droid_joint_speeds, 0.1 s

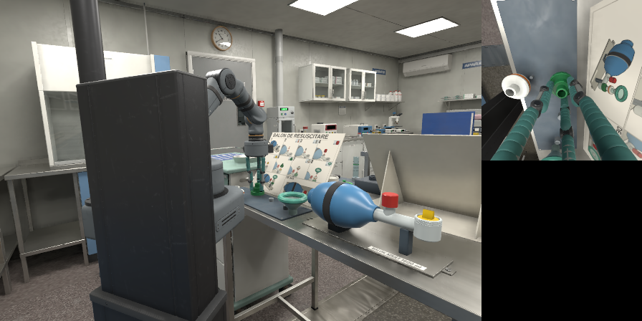R joints -55 69 39 89 -16 60 54, 551 31 924, 0 0 -100, 99 10 0, 35. Torso joints 760. Base. Camera -453 -357 1199, 90 41 -15, 41 -91 -4

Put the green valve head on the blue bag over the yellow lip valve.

[0.11, -0.13, -0.24, -0.06, -0.11, 0.36, -0.10, 0.81, 0.000, 0.000, 0.000, 0.00]
